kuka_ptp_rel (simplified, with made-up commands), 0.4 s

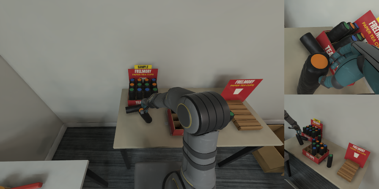R joints -8 19 5 120 47 6 -56, 489 129 925, 0 0 -100, 92 38 0, 28, tips 13 18 105, 17 60 105, 3 58 105. Torso joints 567. Base. Camera 20 158 1541, 70 -2 -71, -2 -100 0

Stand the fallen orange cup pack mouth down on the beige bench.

PTP_REL {A1 -0.05, A2 -0.01, A3 -0.03, A4 0.01, A5 -0.08, A6 -0.01, A7 0.10}
GRIP(14.6)
SET_thumb({thumb_x 0.3, thumb_y 6.0, thumb_z 0.1})
SET_index({index_x 0.0, index_y -6.7, index_z 0.0})
SET_middle({middle_x 0.0, middle_y -6.1, middle_z 0.0})
